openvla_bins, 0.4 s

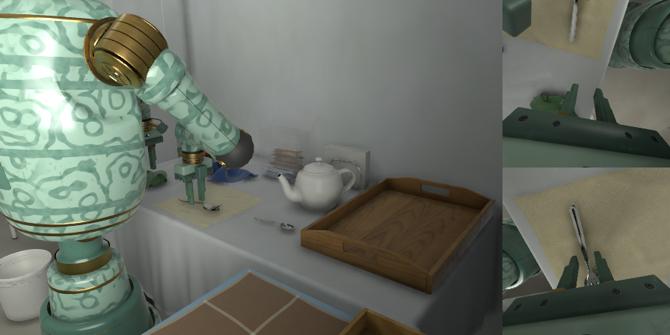R -168 95 1235, 4 95 31, 70 -25 67, 30. L -329 -1 1278, 5 95 32, -68 26 -68, 30. Base. Camera 495, -5 -95 -31

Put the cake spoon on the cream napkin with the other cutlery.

128 121 125 128 128 128 69 128 128 128 128 128 128 70 128 128 128
